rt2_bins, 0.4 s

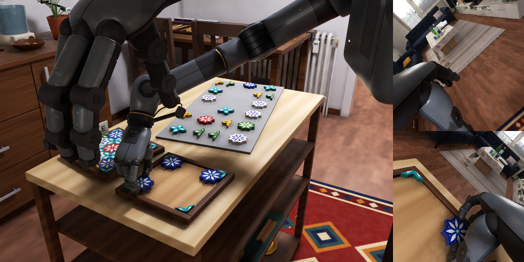R 573 38 802, -1 0 -100, 18 98 0, 26, tips 17 17 108, 27 75 109, 6 44 64, -13 42 57. L 428 443 1162, 0 1 -100, -49 -87 0, 96, tips 17 13 122, 29 -106 123, 6 -107 125, -18 -107 121. Base. Camera 315 716 1285, 16 -89 -44, -99 -17 -1

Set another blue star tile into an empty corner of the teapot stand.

0 129 128 127 128 128 128 225 128 128 128 128 128 128 128 128 128 128 128 128 128 128 128 128 128 128 0 128 128 128 128 128 128 128 128 128 128 128 128 128 128 128
